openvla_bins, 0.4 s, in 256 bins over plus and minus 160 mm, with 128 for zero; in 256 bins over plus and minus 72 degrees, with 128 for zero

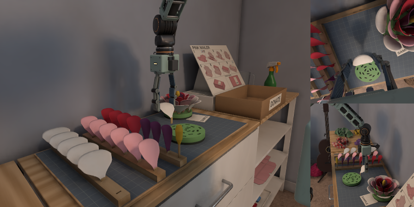R 36 0 767, 1 96 26, 71 -19 68, 73. Base. Camera 1108, -3 -97 -25

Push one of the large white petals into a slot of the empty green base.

133 137 130 128 128 128 135 128 128 128
